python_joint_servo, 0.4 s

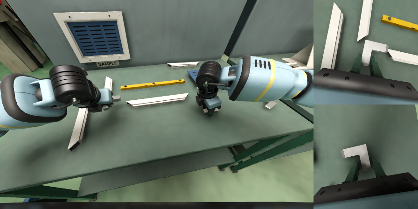R joints 126 37 -100 101 -99 99 143, 534 -244 17, 6 -34 -94, -98 -17 0, 38. L joints 101 47 -63 125 -125 102 77, 520 221 71, 49 9 -87, 18 -98 0, 23. Torso joints 352. Base. Head 0 47. Camera 212 0 402, 68 0 -73, 0 -100 0
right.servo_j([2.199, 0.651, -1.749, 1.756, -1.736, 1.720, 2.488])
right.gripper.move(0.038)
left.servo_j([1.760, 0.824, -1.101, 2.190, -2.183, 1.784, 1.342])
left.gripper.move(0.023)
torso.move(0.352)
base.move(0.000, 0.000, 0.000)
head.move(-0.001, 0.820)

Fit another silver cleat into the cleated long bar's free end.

right.servo_j([2.200, 0.651, -1.748, 1.755, -1.735, 1.721, 2.488])
right.gripper.move(0.013)
left.servo_j([1.760, 0.825, -1.101, 2.191, -2.184, 1.784, 1.343])
left.gripper.move(0.013)
